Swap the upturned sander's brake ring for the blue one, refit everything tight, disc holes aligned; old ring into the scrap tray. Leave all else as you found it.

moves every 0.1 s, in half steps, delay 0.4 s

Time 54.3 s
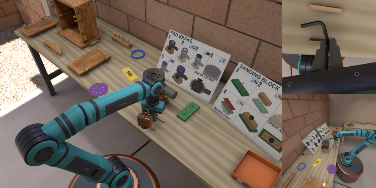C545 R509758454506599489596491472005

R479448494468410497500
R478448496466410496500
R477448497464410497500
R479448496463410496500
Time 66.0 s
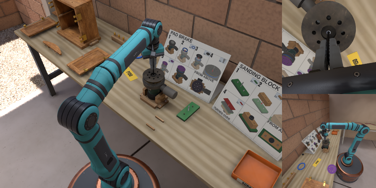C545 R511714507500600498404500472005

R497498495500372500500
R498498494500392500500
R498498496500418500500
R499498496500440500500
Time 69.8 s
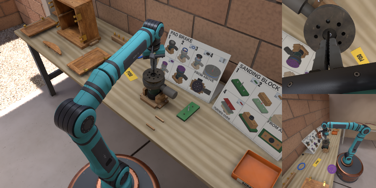C545 R512712505499600500400499508005

R500496497500652500500
R498496499500652500500
R498496499500652500500
R498498500500652500500
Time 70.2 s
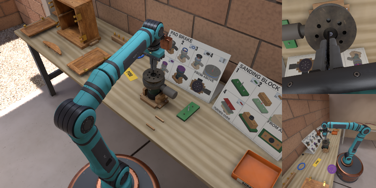C545 R511712504500600500438500578005

R498498498500652500500
R500498498500652500500
R499498498500652500500
R499498498498644501500
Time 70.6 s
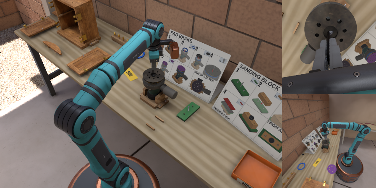C545 R511712504500600500514500599005

R498500499499606502500
R498502499
R499506497500524500500
R499510498
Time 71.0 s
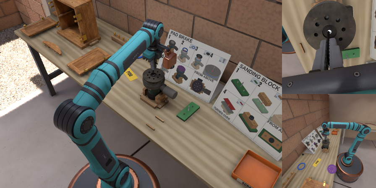C545 R511712504500600501582499558005

hold
hold
hold
hold
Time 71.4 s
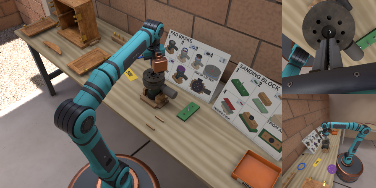C545 R511713504500600500597500525005

R500498500500456500500
R502498500500410500500
R502498501500370500500
R504498502500354500500
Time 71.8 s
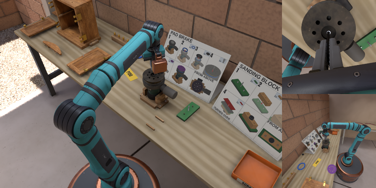C545 R511714504500600500597500525005

R501498503501350498500
R500498503501348499500
R499498503502348499500
R499498503501348502500
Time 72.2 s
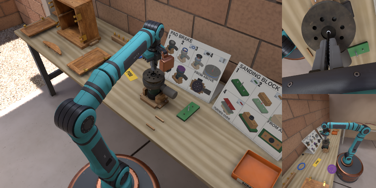C545 R512714505500600500570500571005

R499498504500348502500
R498498504500348500500
R495498503502348500500
R495498502502350501500
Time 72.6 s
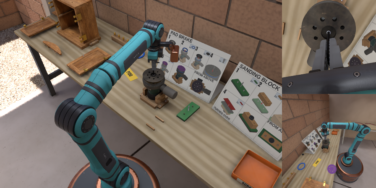C545 R512714505500600500496500600005

R494498501502350501500
R494498500501350502500
R495498498501350502500
R493498498501350502500
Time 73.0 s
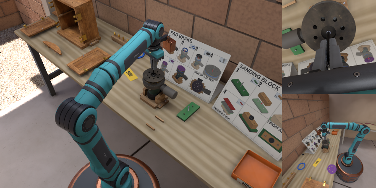C545 R512714506500600500425500566005

R494498497500348500500
R494498495500348500500
R495498494500348500500
R496498495500348500500
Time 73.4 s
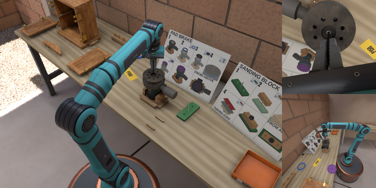C545 R511714506500600500400500491005

R497498495500348500500
R498498494500348500500
R499498494500348500500
R498498494500348500500
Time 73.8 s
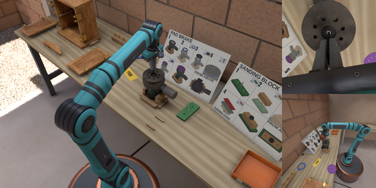C545 R510714506500600501438500422005

R500498494500348500500
R501498494500356498500
R499492496500394500500
R500486496500446500500
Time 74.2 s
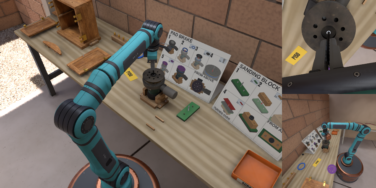C545 R510714505499600500515501401005

R500484497500520500500
R501488499500582500500
R503494497500624500500
R502498497500642500500
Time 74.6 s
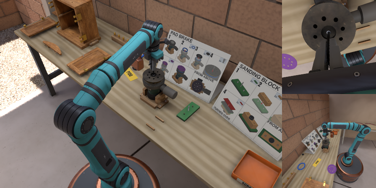C545 R511713505499600500571500429005

R504498497500648500500
R503498497500650500500
R502498498500650500500
R500498498500652500500
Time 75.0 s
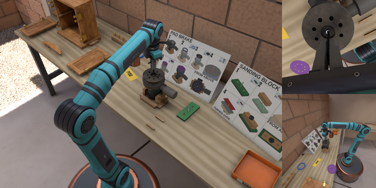C545 R511712505499600500527500404005

R499498498500652500500
R499498498500652500500
R499498499500652500500
R498498499500652500500
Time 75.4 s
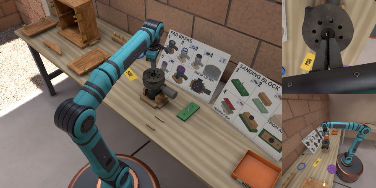C545 R512712505499600500449500414005

R499498497500652500500
R498498498500652500500
R498498498500652498500
R498498498500652498500
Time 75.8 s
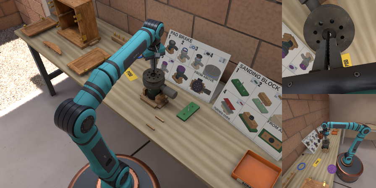C545 R512712505499600500402499478005

R499498498499650498500
R499498498500650500500
R499498499500650500500
R498498499500652500500
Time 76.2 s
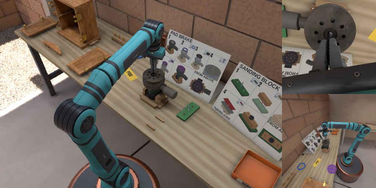C545 R511712504500600500417500556005

R499496497500652500500
R498496498500652500500
R498498498500652502500
R500498498499652502500
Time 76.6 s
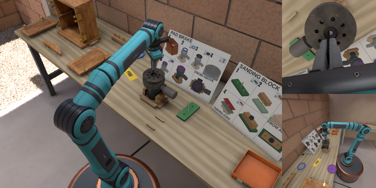C545 R511712504500600501483499599005

R499498498498652501500
R499498498498644501500
R498500499500606500500
R498502499500562500500
